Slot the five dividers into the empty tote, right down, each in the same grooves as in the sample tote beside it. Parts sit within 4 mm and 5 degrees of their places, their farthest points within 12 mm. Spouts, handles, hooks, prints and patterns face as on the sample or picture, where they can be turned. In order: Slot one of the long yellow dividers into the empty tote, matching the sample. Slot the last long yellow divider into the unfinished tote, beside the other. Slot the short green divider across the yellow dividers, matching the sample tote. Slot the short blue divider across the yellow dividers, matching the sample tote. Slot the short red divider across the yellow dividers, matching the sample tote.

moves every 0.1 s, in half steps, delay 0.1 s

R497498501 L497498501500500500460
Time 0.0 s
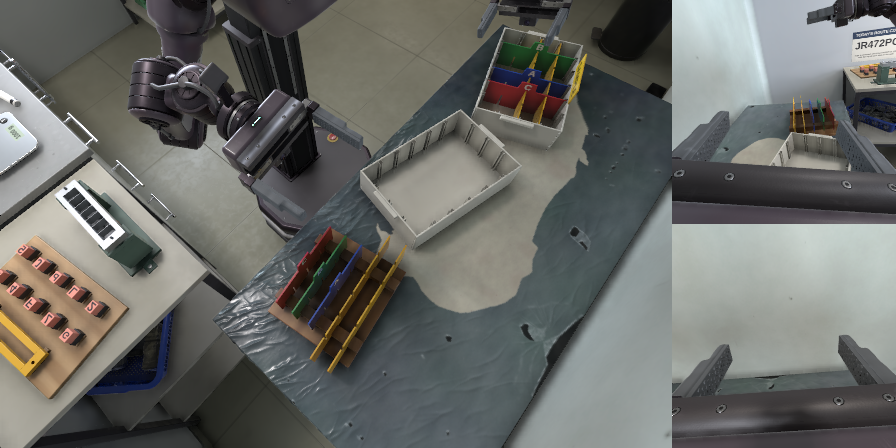C565 R492600311581507442441508420110e406656382 L572625401450507414417523550110e564612529

R497500497502498501500 L504498502498502504460
R499504488501494503500 L512496503494504508460
R499510478504490506500 L524496505491506515500
R499516469505488509500 L537496506488510521500
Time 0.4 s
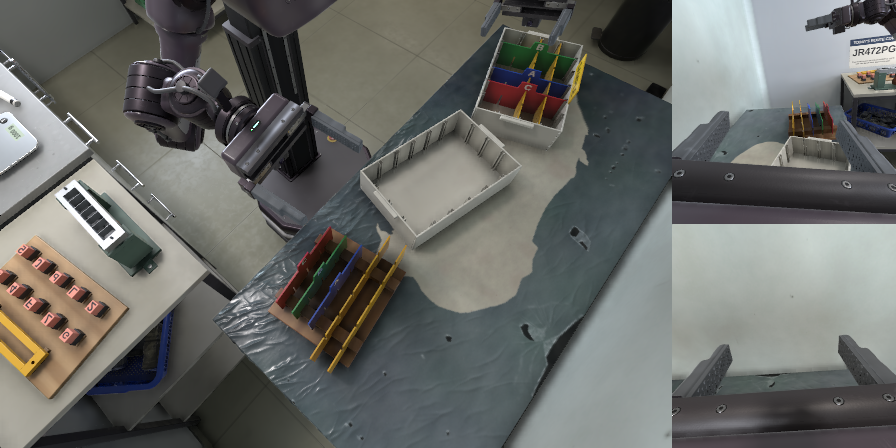C565 R492601309583510445444508417110e404654378 L575625401447500415417519552101e565615527

R501520461507486514500 L546496506486514525460
R504524458508484517500 L551496504490518526460
R508528460508486517500 L549498499497520521460
R510530465508490517500 L543500493506520511465
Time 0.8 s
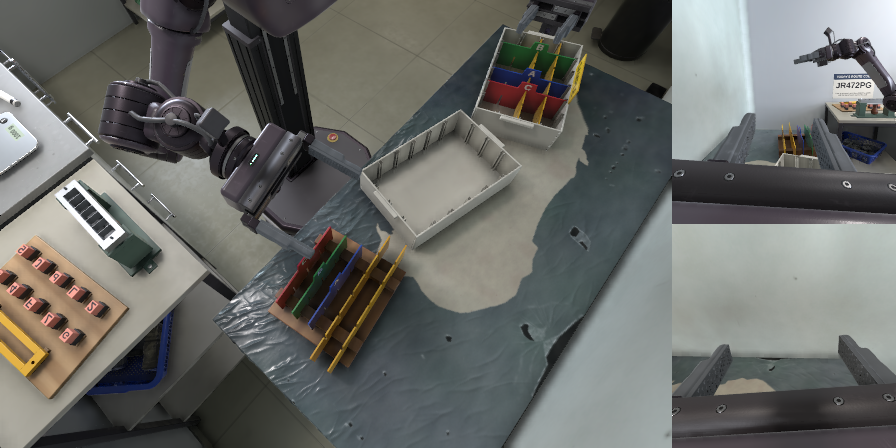C565 R493606301586521454452507413110e401648369 L585625402440485422420510560050e569619518

R512530470507492519500 L537502491510518507500
R512532475505494518500 L530502487514516498500
R514534480505496518500 L525506483520516490500
R516536485505500518500 L520508481524514482500
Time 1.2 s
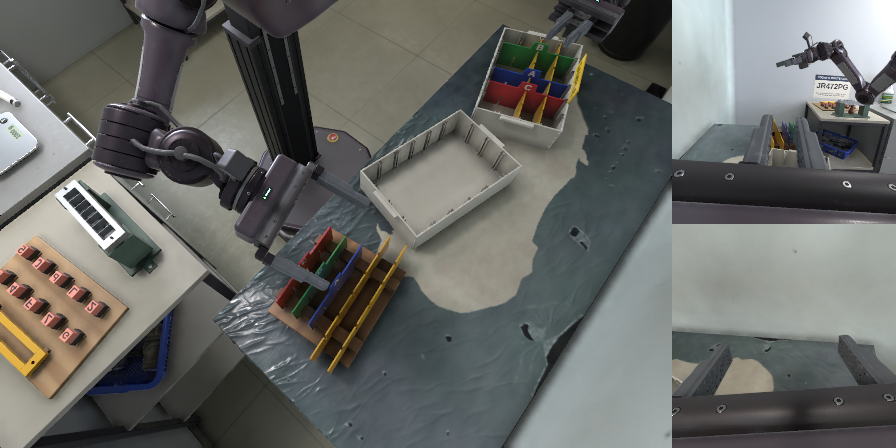C565 R496613294585535461456505410110e399640359 L593626399430490430429502571022e578610504

R517534488505502518500 L515512478524510478500
R515532492504502515500e509482476 L508514477524506476500
R514530493503502512500 L503514479525504474500
R515532496503502512500 L501514478523500473500
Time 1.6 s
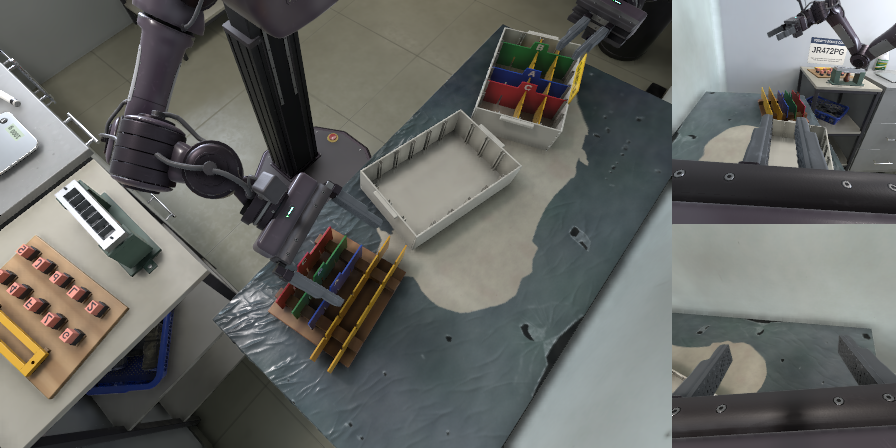C565 R500621291580547461455503411110e399635353 L597629394425514435434499575022e583595492

R513530495505502513500 L499514478522500473500
R513530495506502511500 L499516479523498475500
R512532492504502511500 L499516479523496475500
R511534494504500511500 L499518479521494474500
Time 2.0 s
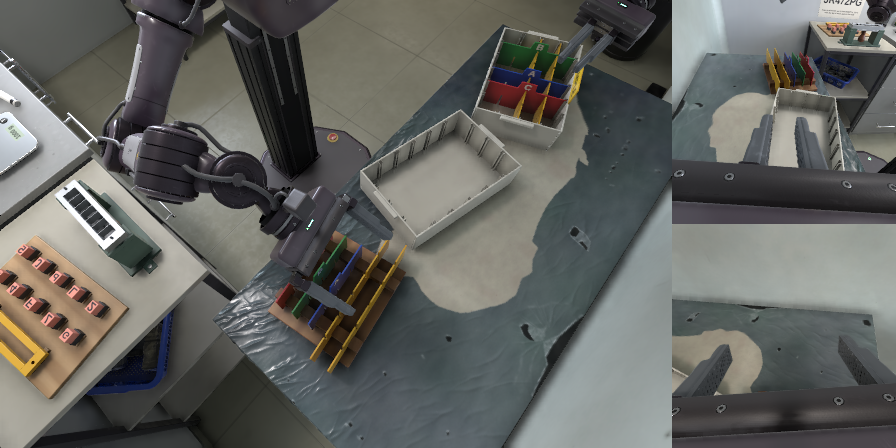C565 R504629289574556462453502412110e401631349 L597633388432542440433499574022e584583486

R510532493505498509500 L498516481520492476500
R510528493504498506500 L498514486518492480500
R506520496502500505500 L496510489513494486500
R503510499502500505500 L496506494508496493500
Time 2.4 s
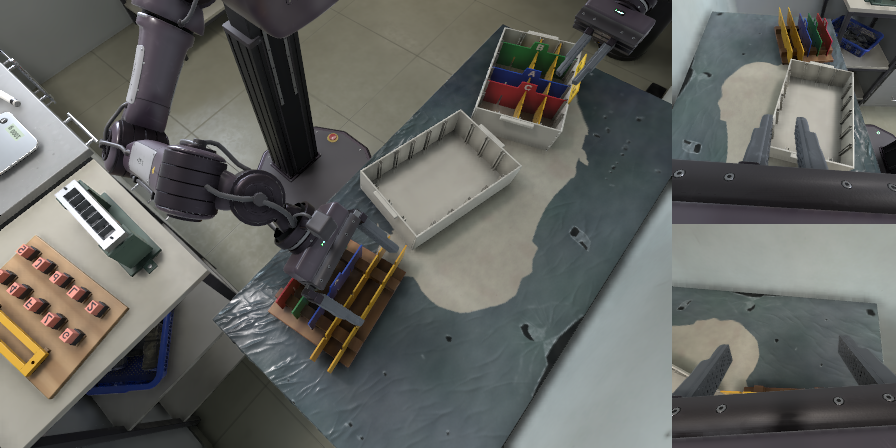C565 R506635287571561464454502411110e403630347 L597636384442558443430500571022e583579485

hold
R499498502
hold
hold
hold
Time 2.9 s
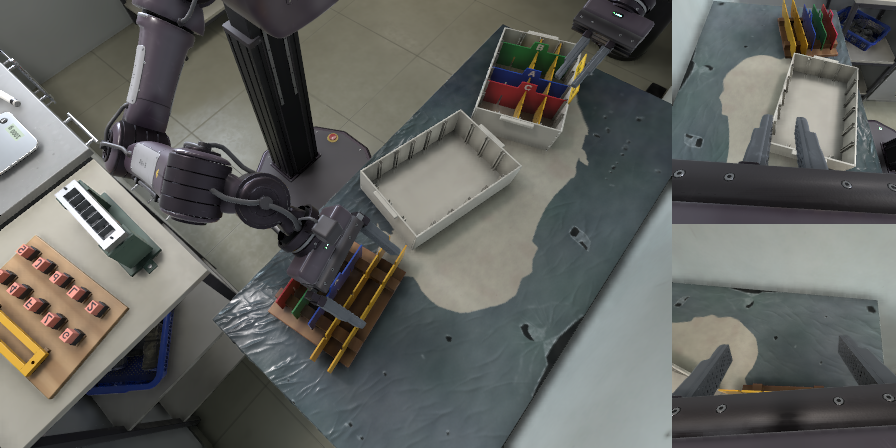C565 R507636287570563465454501411110e404629346 L597637384444561444429500570022e583579484

hold
R498498504 L497498503
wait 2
R497498503
B499496496
B497486487
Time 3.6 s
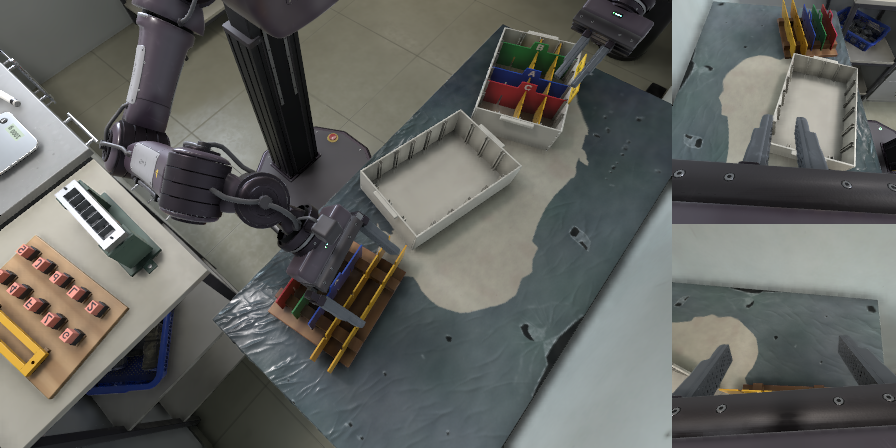C565 R506636287570563465454501411110e404629346 L596637384444561444429500570022e583579485

R496498500 B493474475
B489462464
B486452455
B484447450
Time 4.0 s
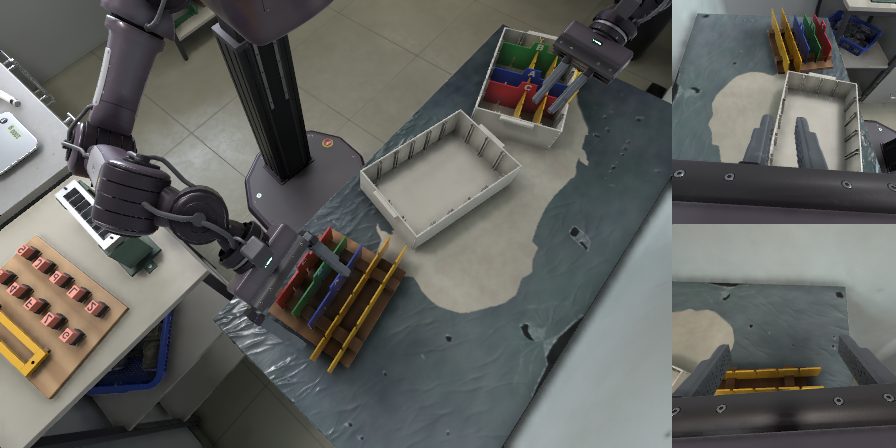C565 R481636277566563459446501416110e387629345 L579637365439560449435500576022e576579471

B484446449
B485448450
B486453455
L504500506 B488461463
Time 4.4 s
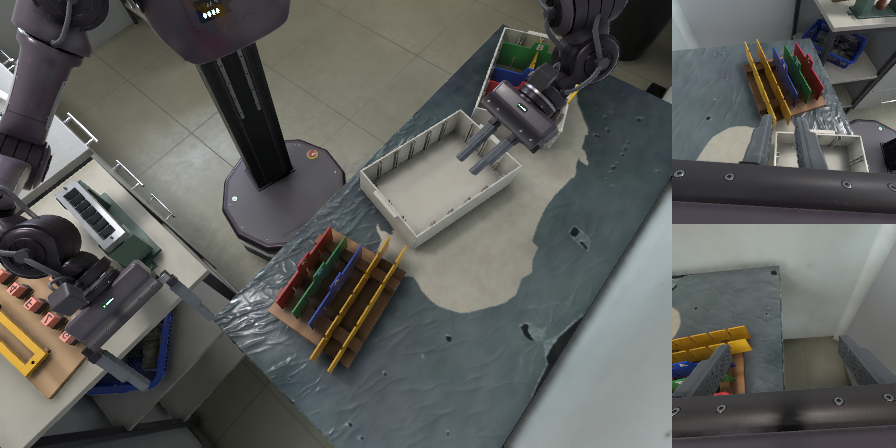C565 R430636263559563449434502425110e349629345 L540636335432561459448500585022e555579440

B492472473
B496484484
hold
hold
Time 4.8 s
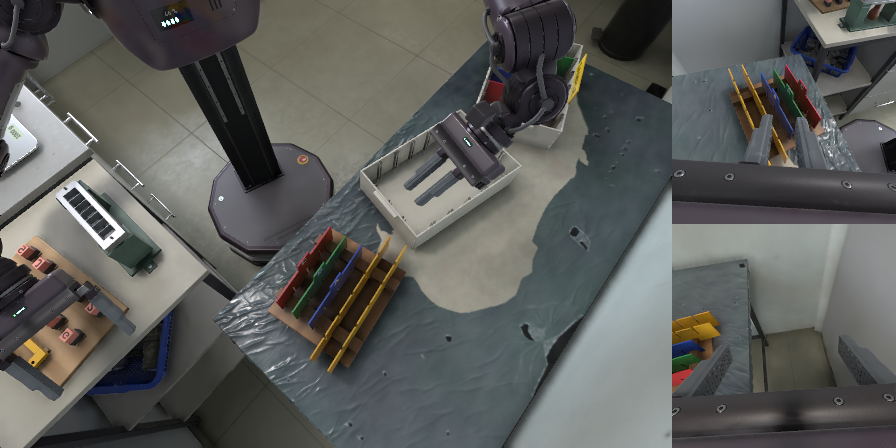C565 R406636260556562445429502430110e328629348 L521636325430561464454500589022e541579425

hold
hold
hold
hold
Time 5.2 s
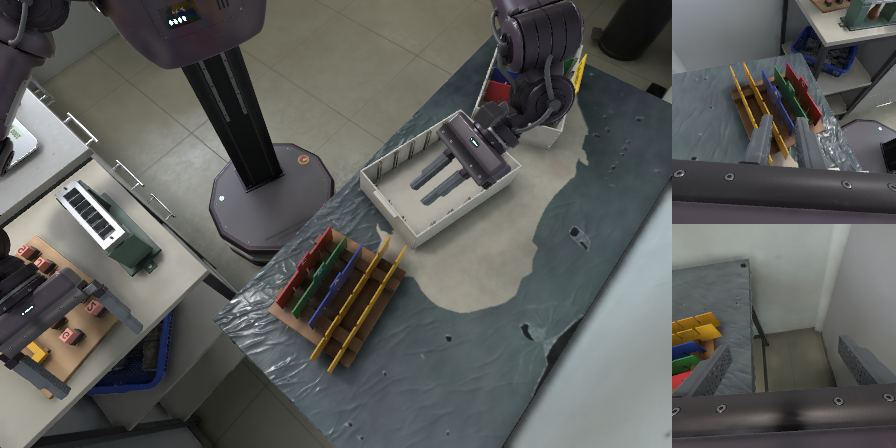C565 R408636261555563445429501430110e328629348 L524637325429561463454500589022e541579425

hold
hold
hold
hold
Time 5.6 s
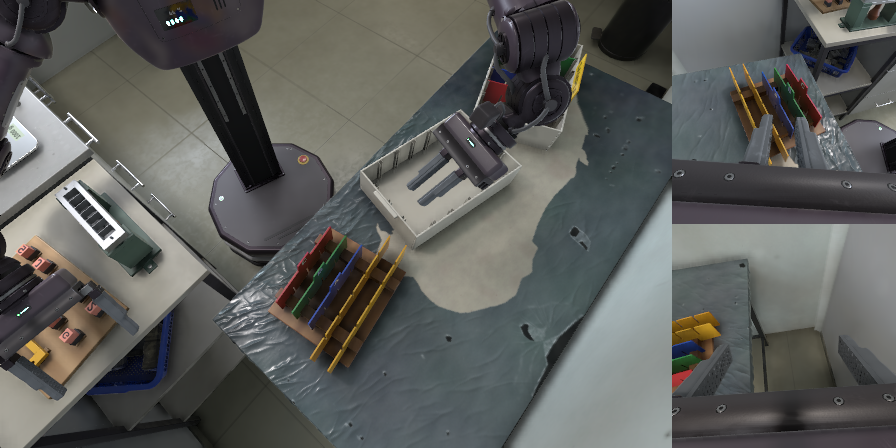C565 R407636260555563445429501430110e328629348 L523637325429561463454500589022e541579425

L492512490501494498500
L481528474501486498500
L473546459502480496500
L471558449502476496500
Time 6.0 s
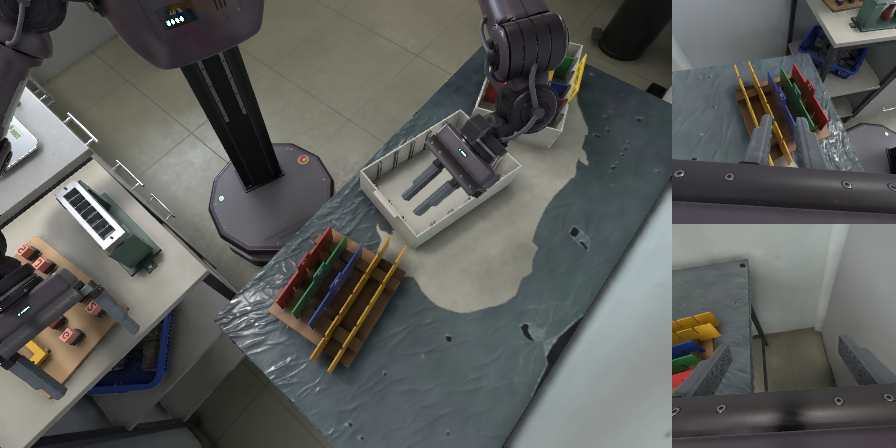C565 R407636260556563445429501430110e328629348 L520641321433562459448500585022e541581425

L467564443502474496500
L468564441501472498500
L465564442499470497500
L465566442498470499500
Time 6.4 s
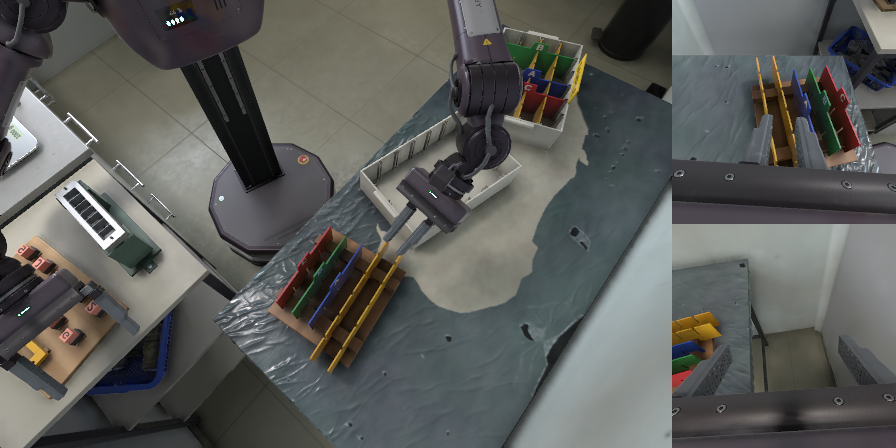C565 R407636260555563445429501430110e328629348 L513655308443564448432499573022e540590420

L466564440497472501500
L469562444497474501500
L473554450497480501500
L476544458497486501500
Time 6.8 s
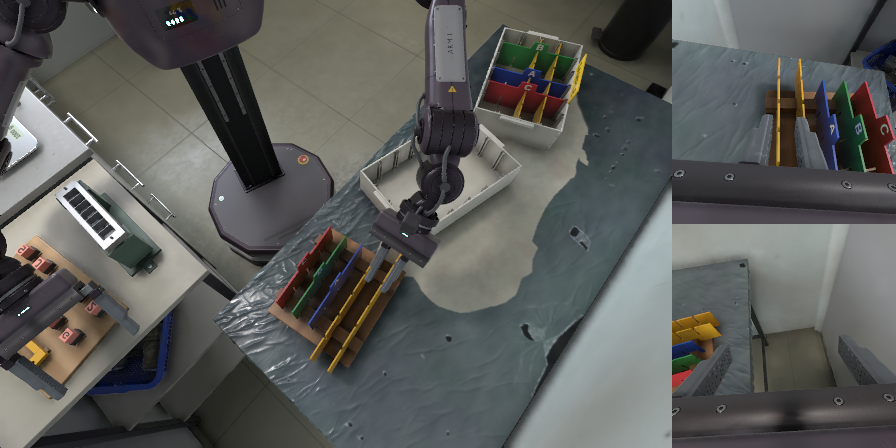C565 R407636260555563445429501430110e328629348 L506670295454563437419500559022e536601413

L480534467
L484526477
L490512489
hold
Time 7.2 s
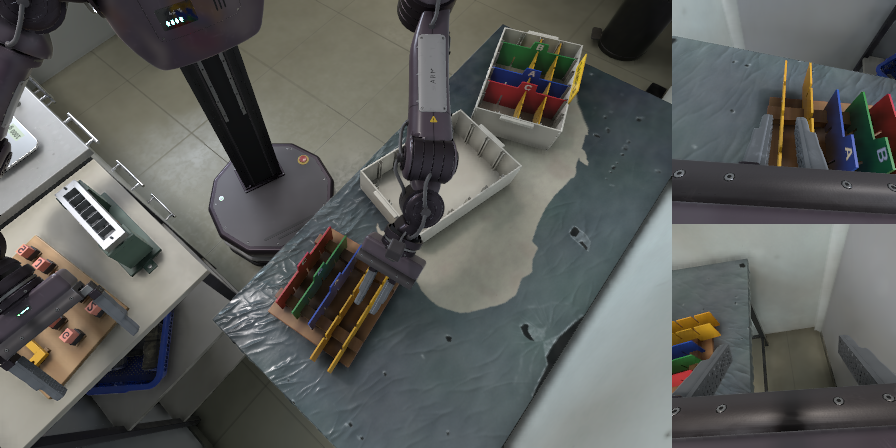C565 R407636260556563445429501430110e328629348 L502677287457562435417500555022e530606406

hold
hold
L501498503
L501502503
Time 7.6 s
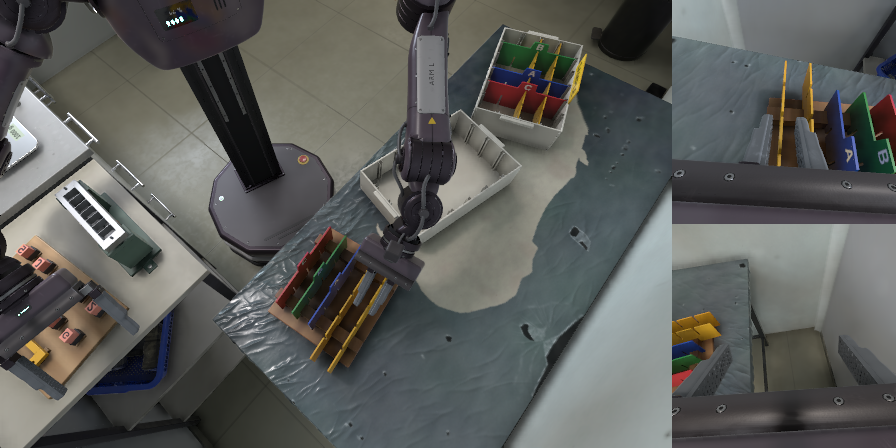C565 R407636260556563445429501430110e328629348 L502677287457562435416500555022e530607406

L501514503501498498500
L501530503503498497500
L501540503506500496500
L502542505506500496500
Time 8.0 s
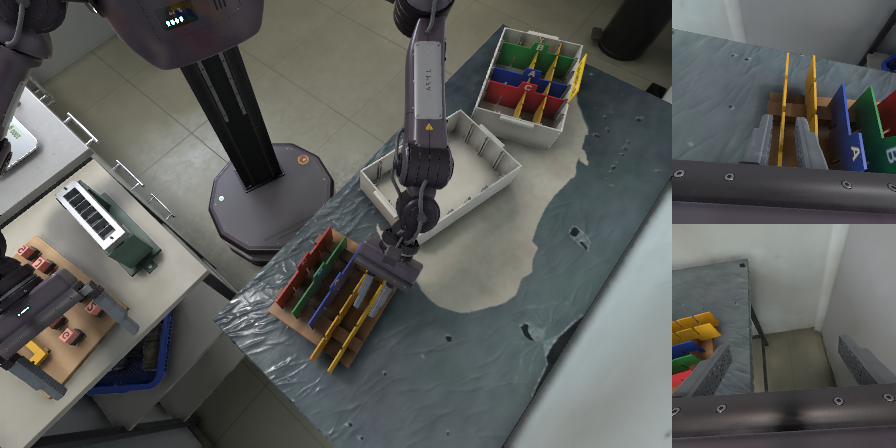C565 R407636260556563445429501430110e328629348 L502682287458564436416500554022e529608404

L500538504504500495500
L502530505504500495500
L500516504
hold
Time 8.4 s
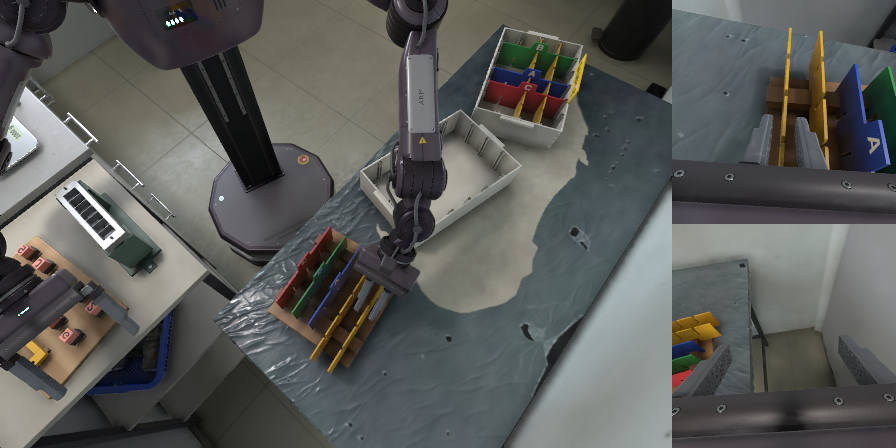C565 R407636260556563445429501430110e328629348 L502689287460568438416501555022e525610401

hold
L501498503500500500478
hold
hold
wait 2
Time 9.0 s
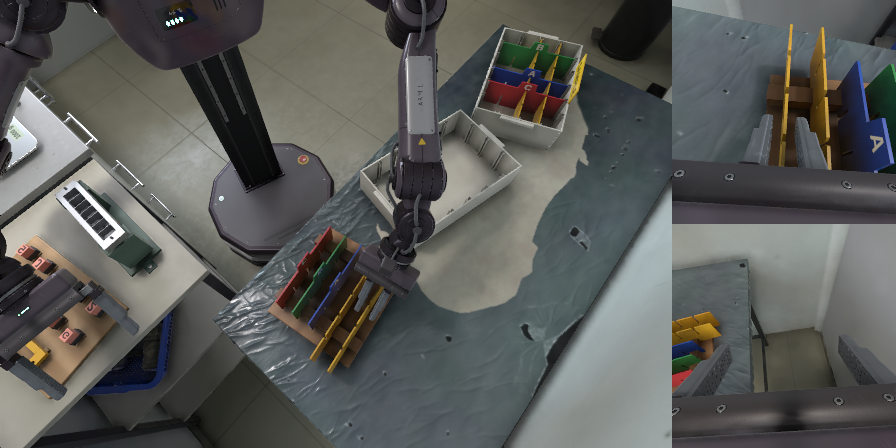C565 R407636260556563445429501430110e328629348 L502690287460568439416500555022e525610401

hold
L501494503
L501476503
L500454504
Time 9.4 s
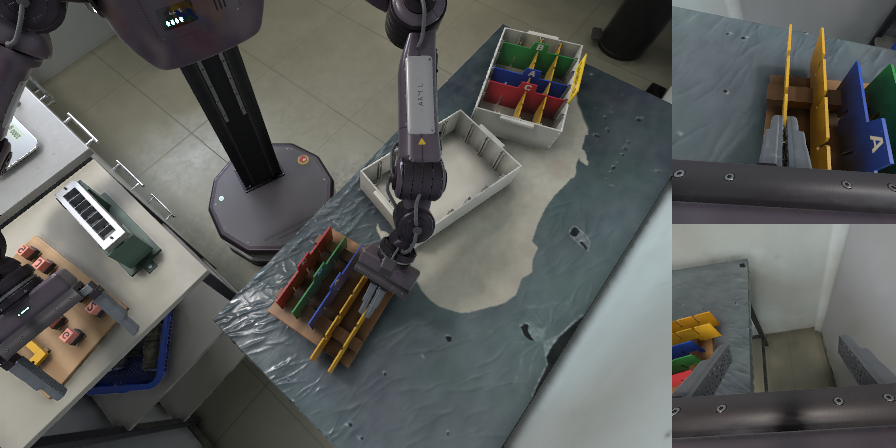C565 R407636260556563445429501430110e328629348 L502690287460568439416500555003e525610401

L500432504
L500420504
L503408508
L509406518499502502500
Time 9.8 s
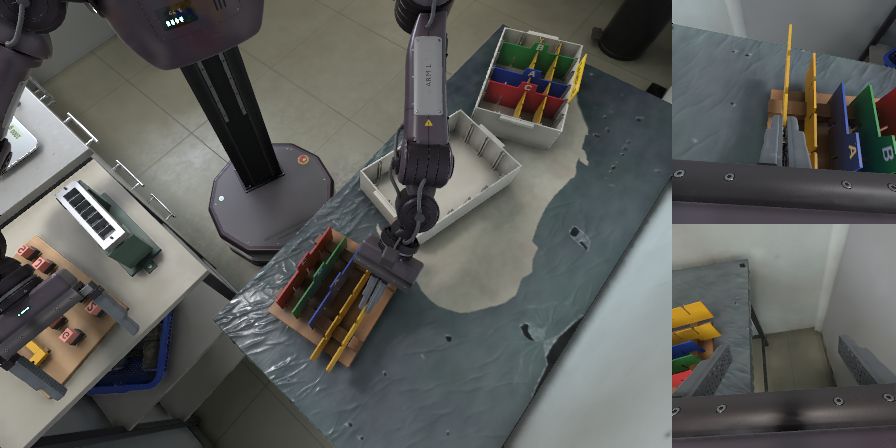C565 R407636260556563445429501430110e328629348 L502676288461568438416501554002e529604404

L527424541500506500500
L542450566500510500500
L552478582499514502500
L557496586499514502500
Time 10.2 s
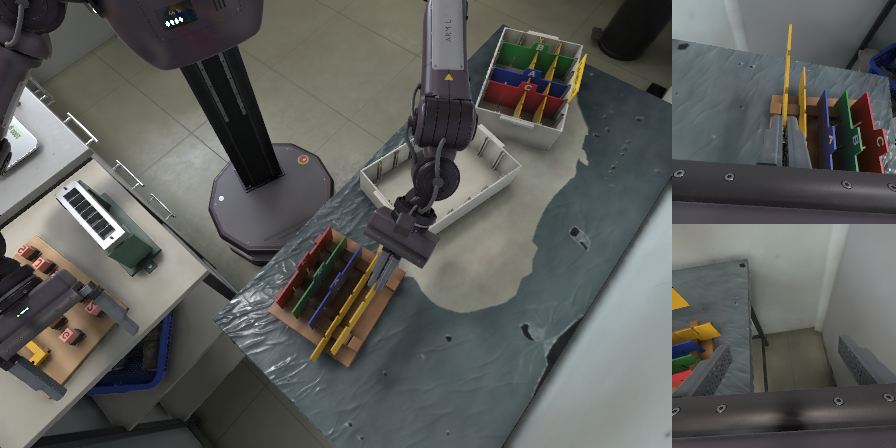C565 R407636260556563445429501430110e328629348 L507660296459568440418501557002e536595413

L556504588502514501500
L556504588502514501500
L556502588500514500500
L556502588500514500500
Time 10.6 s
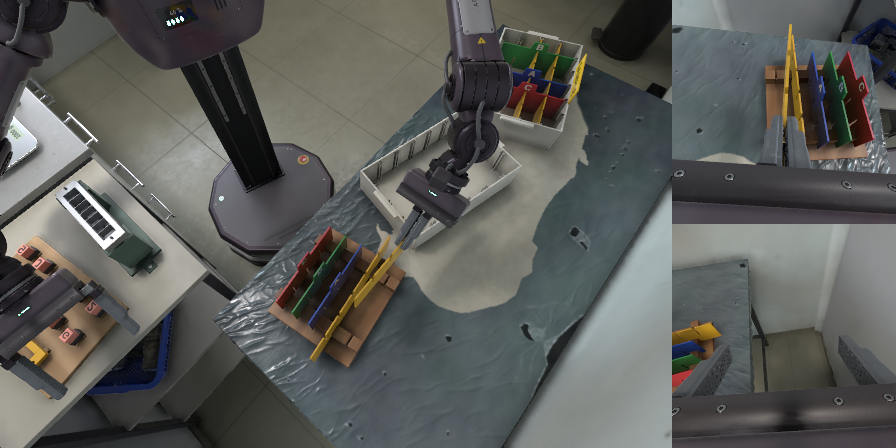C565 R407636260556563445429501430110e328629348 L520660314452568445425500566002e543593428

L556504588500514500500
L556504588500514500500
L557504586500514500500
L557504586502514501500
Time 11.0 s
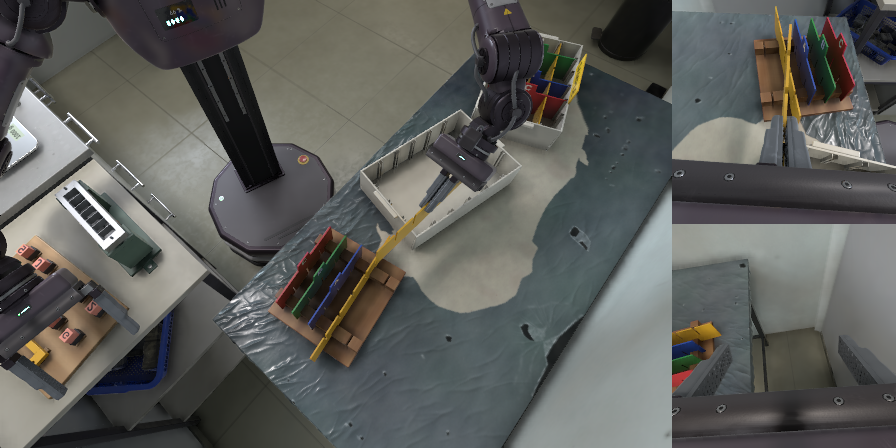C565 R407636260556563445429501430110e328629348 L533661333447568450432501573002e545591440

L557502586503512499500
L552504583501512498500
L541514568500512500500
L529526547500508500500
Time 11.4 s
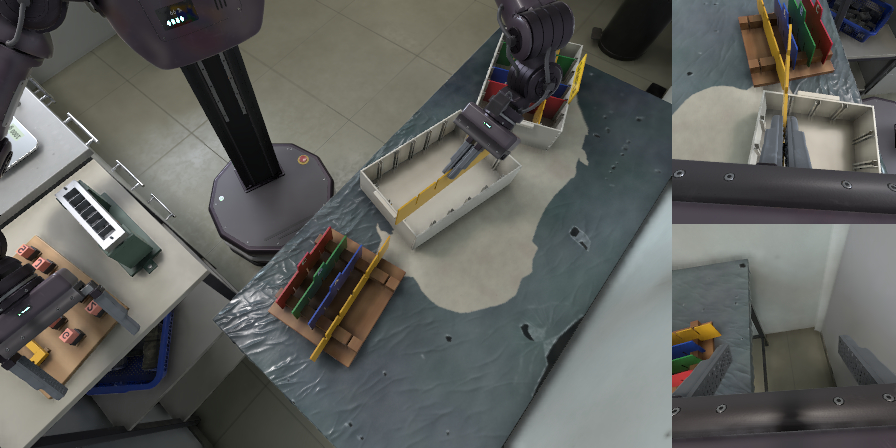C565 R408636260555563445429501430110e328629348 L545662352442568455439500579002e545588447

L515536525
L505538509
L497524501
hold
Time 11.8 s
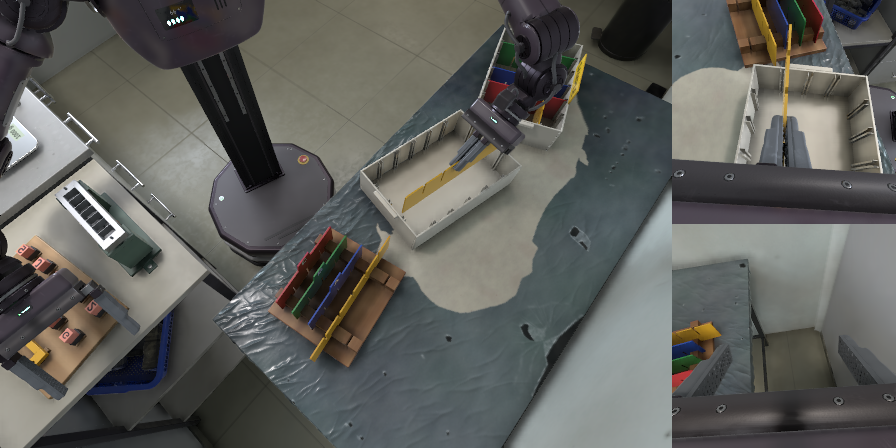C565 R408636260555563445429501430110e328629348 L550670358440568458442500582002e545590446

hold
hold
hold
L499498502
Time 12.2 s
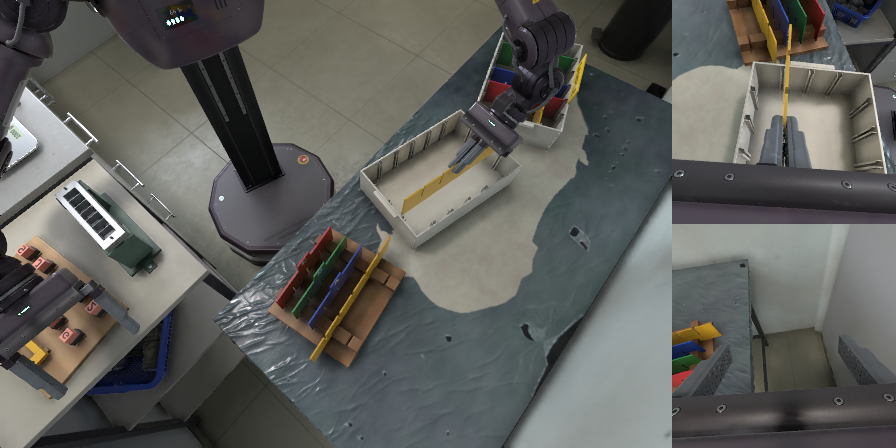C565 R408636261555563445429501430110e328629348 L550671358441568457442500582002e545590446

hold
L500496500
hold
L497498501
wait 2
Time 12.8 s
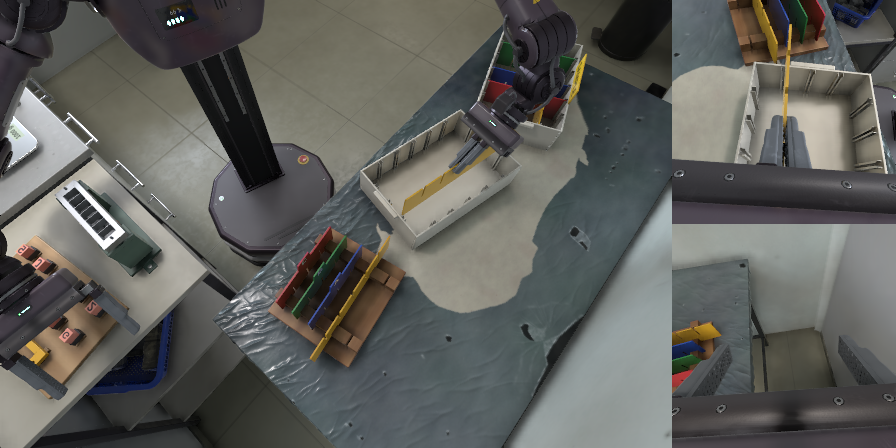C565 R408636260555563445429501430110e328629348 L550670358441568458442500582002e545590446

L506504501503502499500
L512510499503504497500
L507512499501504498500
L500512500
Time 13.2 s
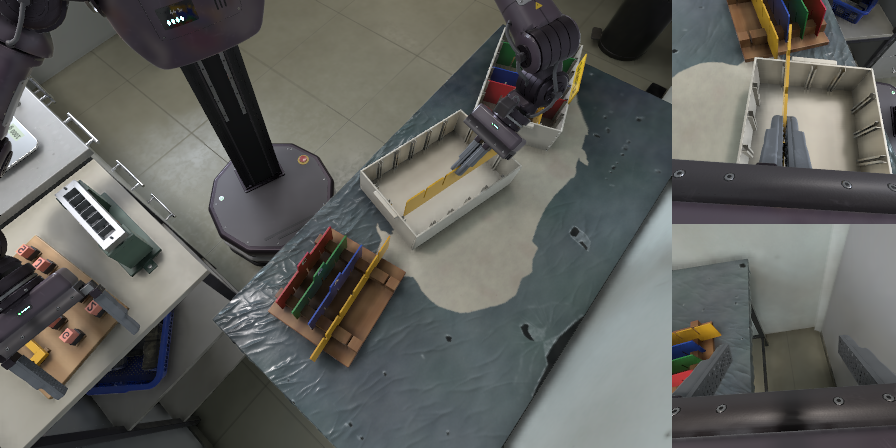C565 R408636260555563445429501430110e328629348 L552672357440569460444500583002e545590442

L496508500
L492504498
L494504499
L497506501499500502500
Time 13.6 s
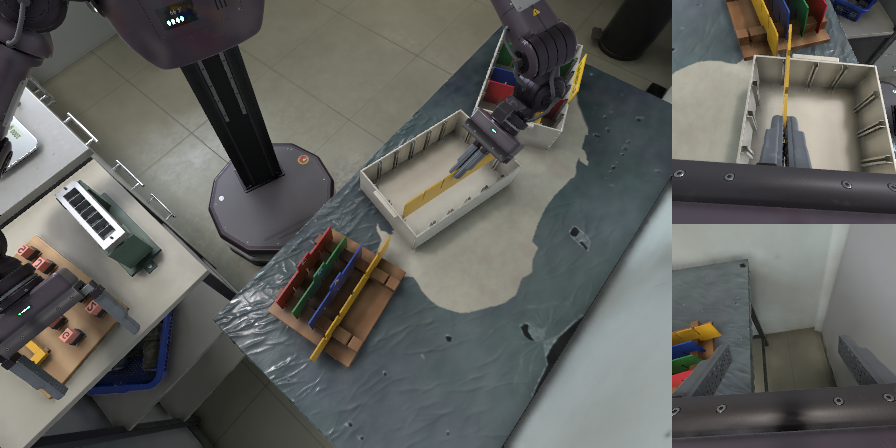C565 R408636261555563445429501430110e328629348 L551674357440569460444500583002e545591441

L499512502
L500516504499500502500
L500512504499500502500
L498506504
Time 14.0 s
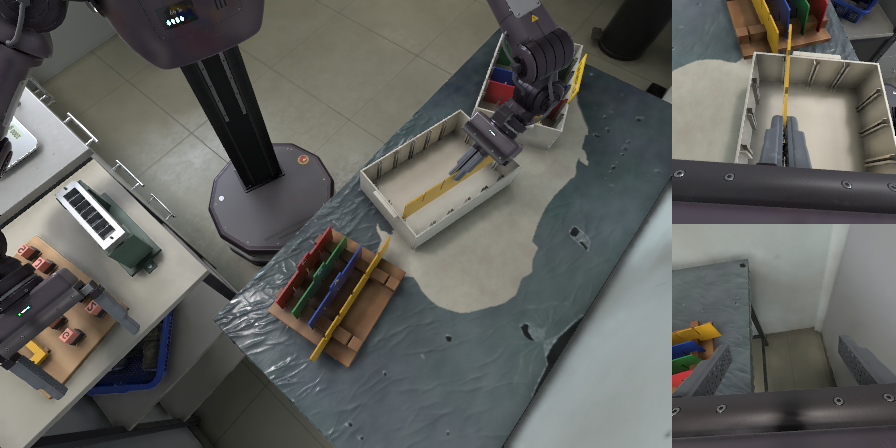C565 R407636261555563445429501430110e328629348 L551676357439568459444500583002e545592440

hold
hold
L498518504
L498538504
L498550504
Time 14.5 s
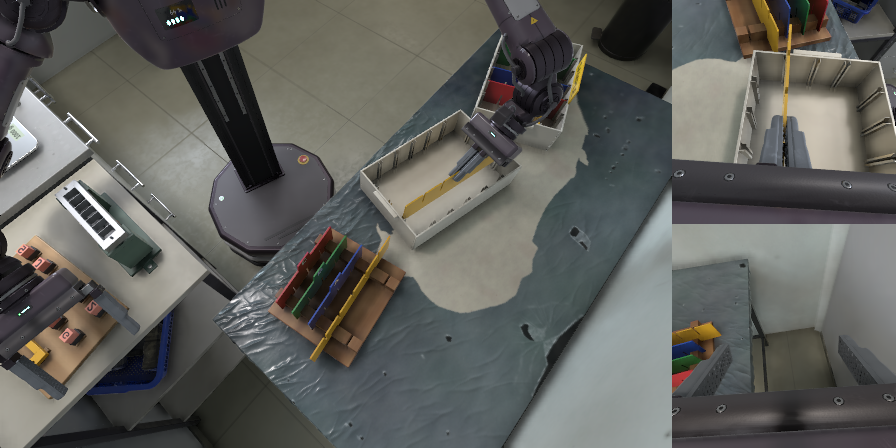C565 R407636261555563445429501430110e328629348 L551678357439568459444500583002e545593440

L499552502
L499546502
L498536504501500498500
L498530504
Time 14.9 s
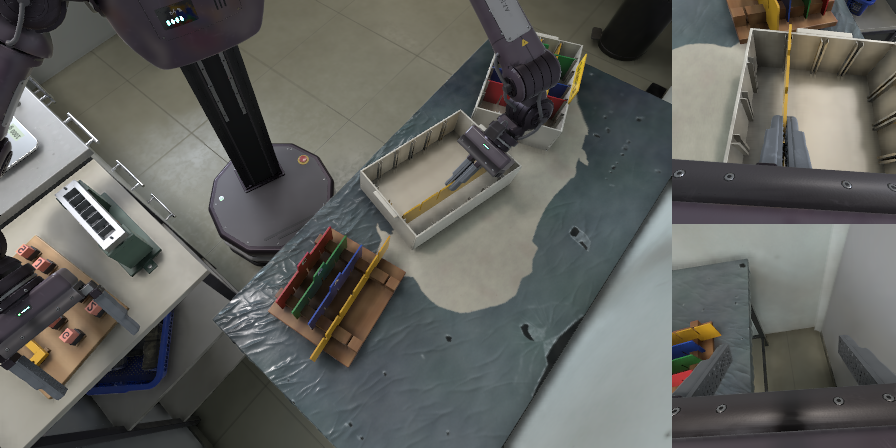C565 R407636260555563445429501430110e328629348 L551688357439568459444500583002e544598436

L498524504
L498514504
hold
hold
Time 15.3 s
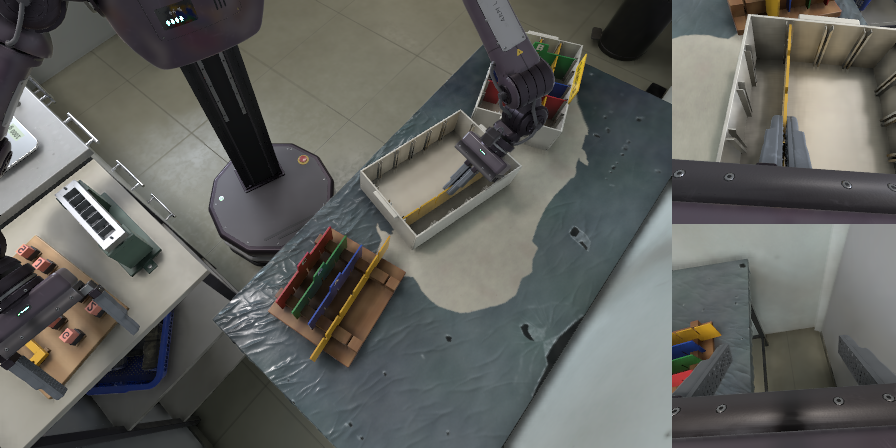C565 R407636261556563445429501430110e328629348 L551692357439568459444500583002e543601435

L498508504
hold
L498506504
L498502504500500500520
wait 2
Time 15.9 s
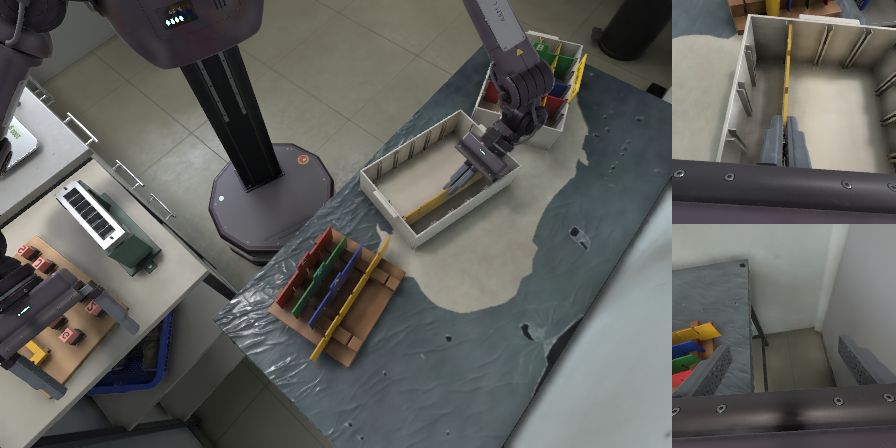C565 R407636260555563445429501430110e328629348 L551692357439568459444500583002e543600435

hold
hold
hold
hold
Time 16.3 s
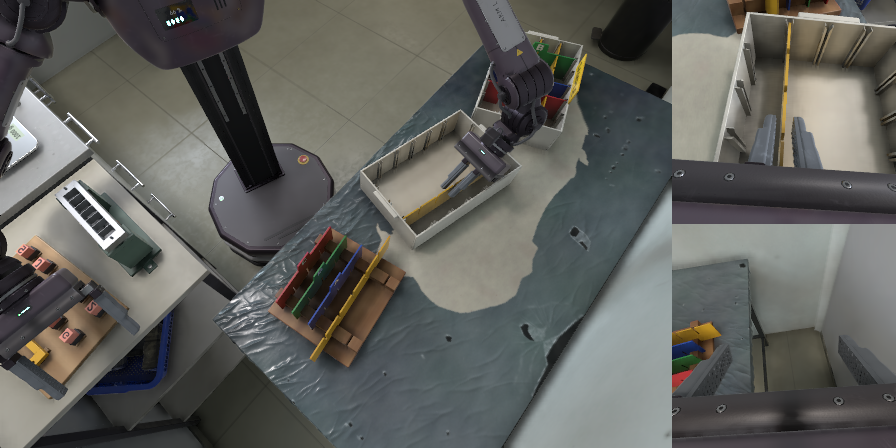C565 R408636260555563445429501430110e328629348 L551693357439568459444500583022e543601435

hold
L499494502
L503474503
L503450503
L494432493500498500500
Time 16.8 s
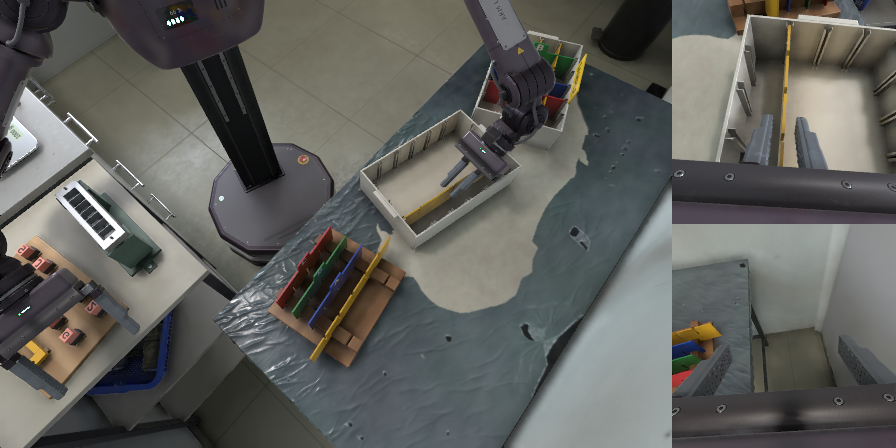C565 R408636260555563445429501430110e328629348 L552690358439568459444500583022e544599436

L479430479499494502500
L456450453499490502500
L434474432499486502500
L426486422497486501500
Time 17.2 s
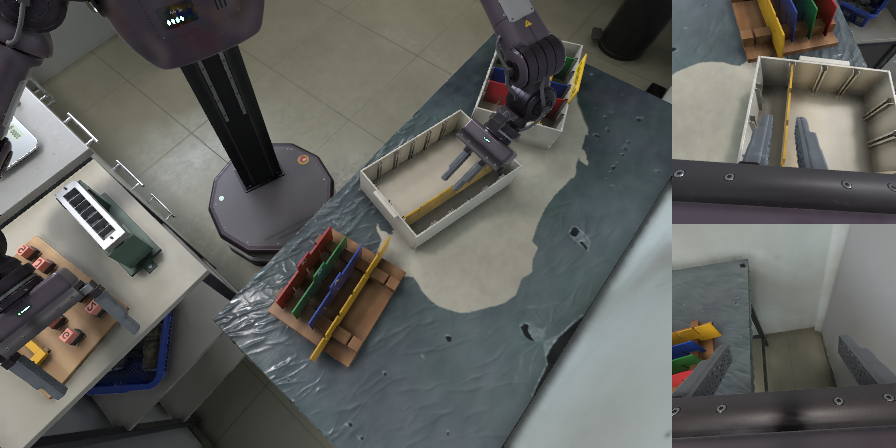C565 R407636261555563445429501430110e328629348 L547677352441568456440500580022e545594441

L426490422497486503500
L426492422497484503500
L425492423497484503500
L425490423497484501500
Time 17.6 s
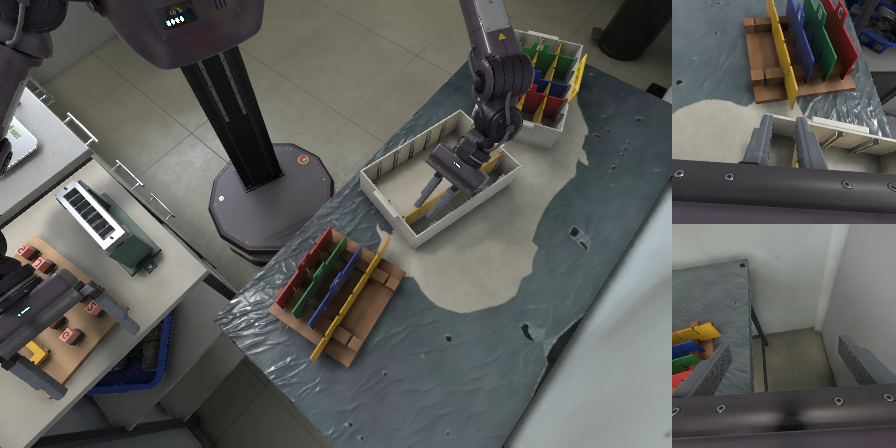C565 R407636260555563445429501430110e328629348 L531675334445566449432500573022e544598439

L427490424497484501500
L427490424497486503500
L427492424497486503500e483514446
L428490422497484501500
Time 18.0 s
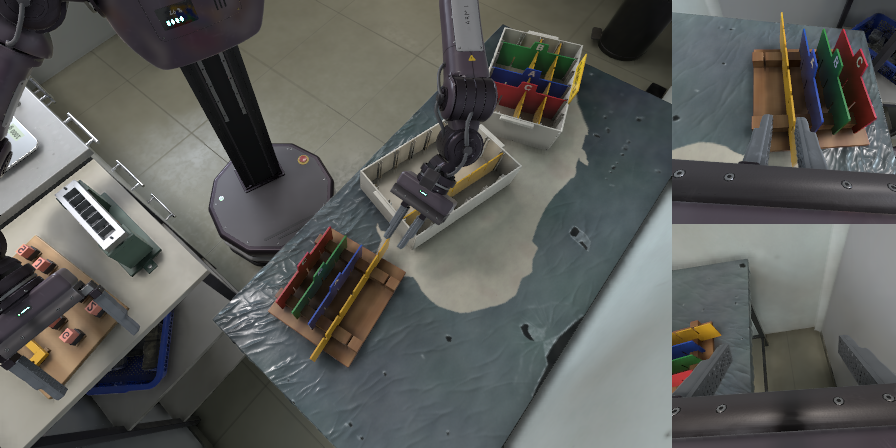C565 R407636260555563445429501430110e328629348 L515673317450564441424500565022e542602431

L429490425497486501500
L438500434497488501500
L449510443497490501500
L463518456
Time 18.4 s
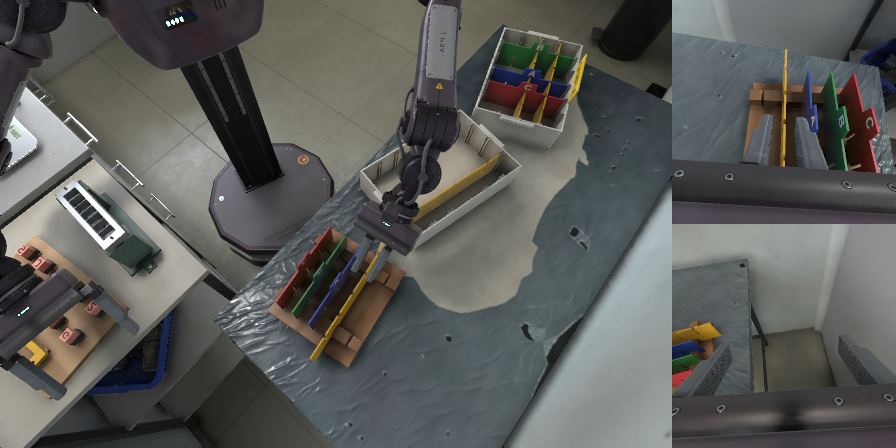C565 R407636260555563445429501430110e328629348 L499673300456563436418500557022e537605418

L477522469
L490514484
L498504499500500500500
hold
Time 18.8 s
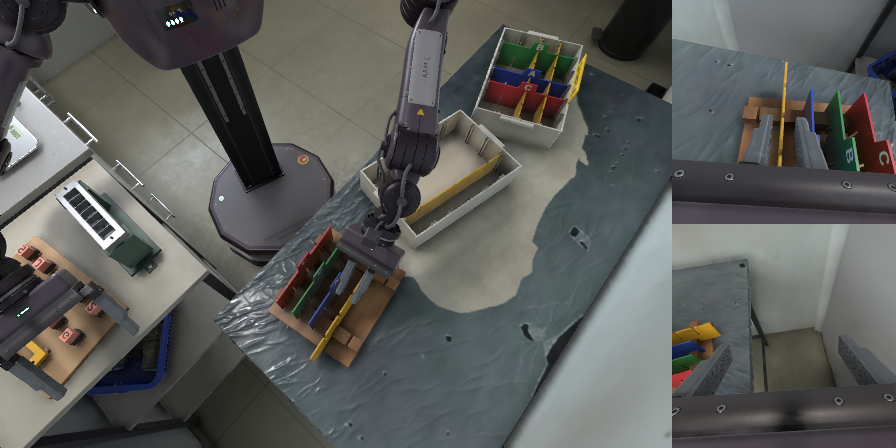C565 R407636260555563445429501430110e328629348 L493677292457562434416500555022e532609410

hold
hold
hold
L499516502503500499500
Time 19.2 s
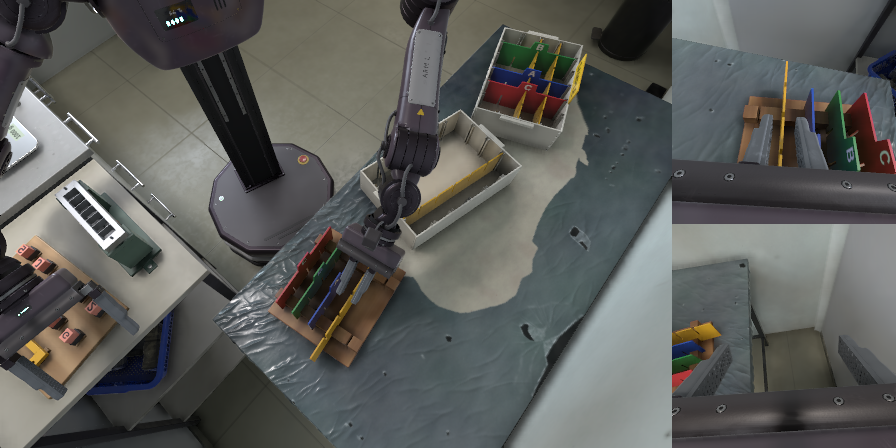C565 R407636260556563445429501430110e328629348 L493677293457562434416500555022e532609410

L498532504503500497500
L500542504506500496500
L503542503507500494500
L500538504506500496500
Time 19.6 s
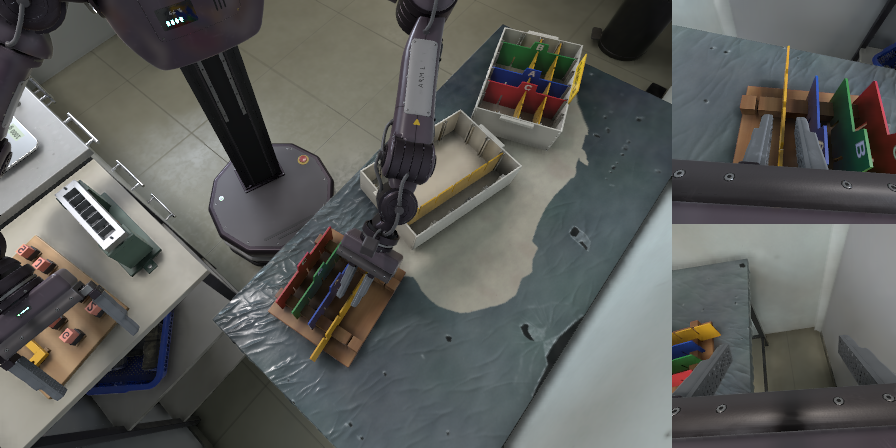C565 R407636260556563445429501430110e328629348 L493684293459566437416500555022e530610408

L502530505503500497500
L500516504
L501504503
hold
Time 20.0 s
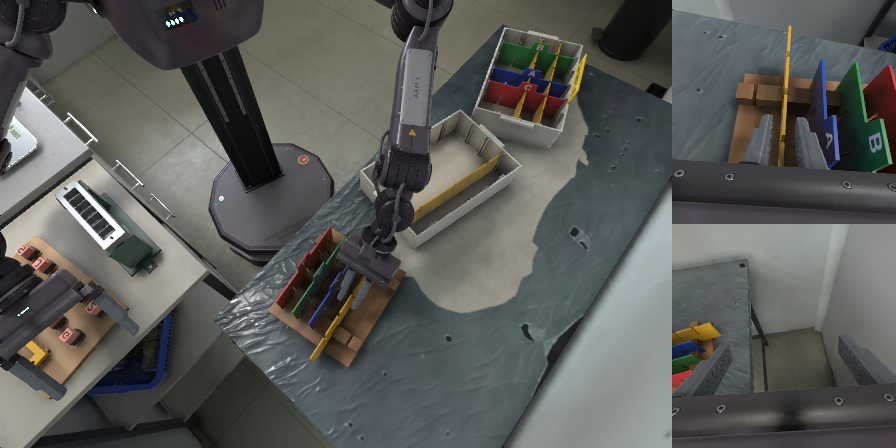C565 R407636260556563445429501430110e328629348 L493690293460568439416500555022e528612406

L501498503500500500478
hold
hold
hold
hold
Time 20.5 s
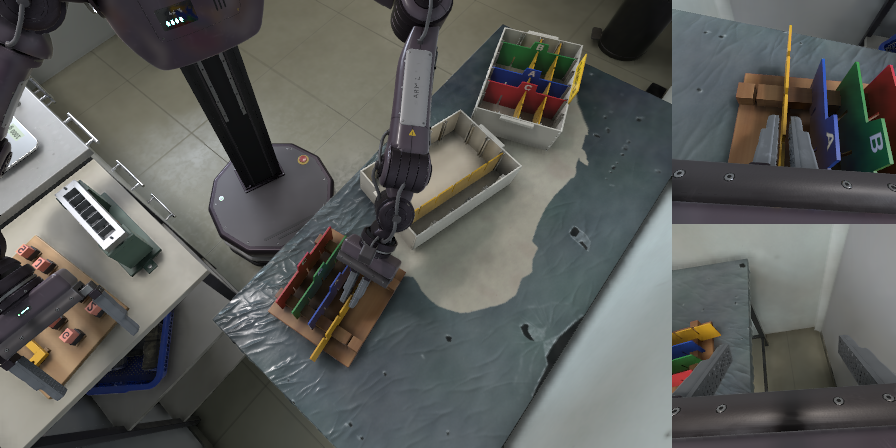C565 R407636260556563445429501430110e328629348 L493690293460568439416500555003e528612406

hold
L501494503
L500476504
L500452504
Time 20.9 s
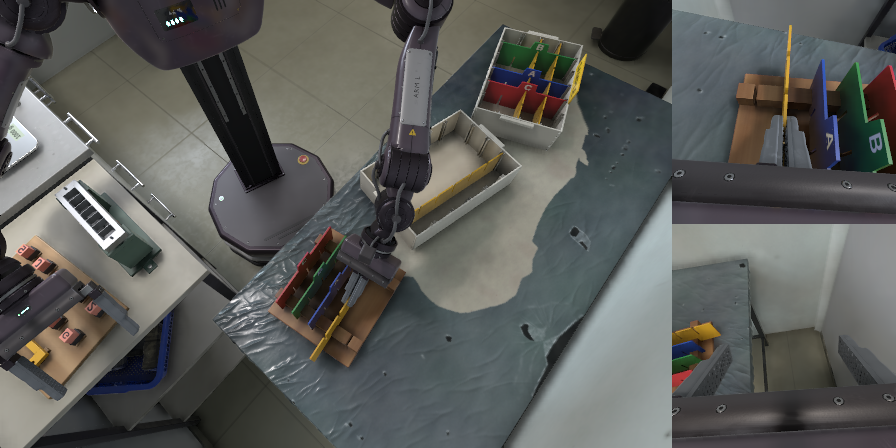C565 R407636260556563445429501430110e328629348 L493689293460568439416500555002e528612406

L501430503
L501416503
L507404510
L512404521500502500500
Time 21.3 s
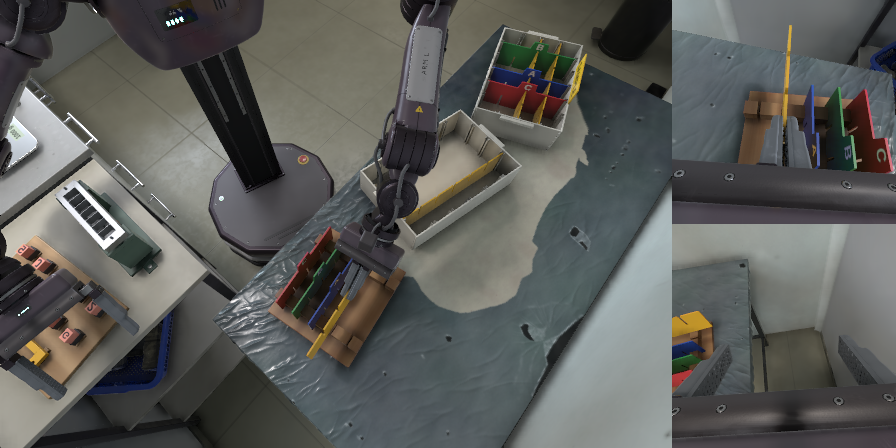C565 R407636260556563445429501430110e328629348 L494673293460568438416500555002e532606408

L529428547500508500500
L548456573500512500500
L558482589502514501500
L559498591502514501500
